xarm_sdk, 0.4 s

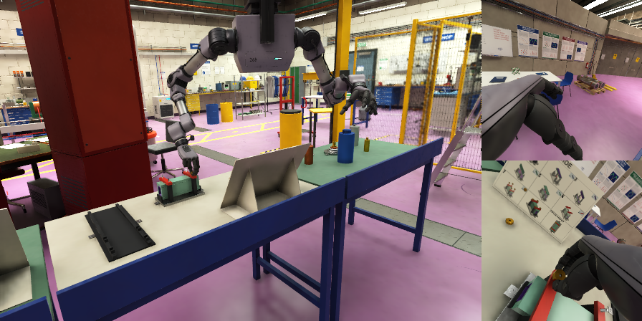R 157 -396 129, -1 0 -100, 85 53 -1, 17, tips 14 29 124, 22 61 125, 5 62 125, -12 42 57, -28 40 51. L 459 262 427, 40 -63 -66, -92 -32 -24, 96, tips 15 12 123, 26 -105 124, 5 -106 125, -16 -106 122, -40 -102 103. Base. Camera 1521 -317 569, -95 11 -28, 13 99 -4
right.set_servo_cartesian([157.3, -396.3, 128.8, -179.5, -0.3, 122.1])
right.set_gripper_position(153)
right.move_thumb(14.0, 29.1, 124.1)
right.move_index(21.7, 61.3, 125.2)
right.move_middle(5.0, 61.7, 124.8)
right.move_ring(-11.7, 42.1, 56.5)
right.move_little(-27.6, 39.5, 50.9)
left.set_servo_cartesian([458.7, 262.1, 427.1, -160.0, -45.1, -85.0])
left.set_gripper_position(850)
left.move_thumb(15.1, 12.0, 123.1)
left.move_index(25.9, -105.5, 124.4)
left.move_middle(5.0, -106.3, 125.3)
left.move_ring(-16.1, -106.4, 121.7)
left.move_little(-39.7, -102.1, 103.1)
base.move(0.0, 0.0, 0.0)

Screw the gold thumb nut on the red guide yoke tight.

right.set_servo_cartesian([158.7, -397.6, 128.9, -180.1, 0.2, 91.4])
right.set_gripper_position(24)
right.move_thumb(19.2, 64.2, 109.0)
right.move_index(19.8, 42.2, 117.5)
right.move_middle(5.0, 44.8, 116.8)
right.move_ring(-11.5, 41.3, 57.1)
right.move_little(-27.4, 39.6, 50.8)
left.set_servo_cartesian([459.3, 261.9, 427.0, -160.0, -45.1, -85.0])
left.move_thumb(15.0, 11.9, 123.1)
left.move_index(25.9, -105.4, 124.4)
left.move_middle(5.0, -106.2, 125.3)
left.move_little(-39.7, -102.0, 103.2)
base.move(-0.1, -0.1, 0.0)
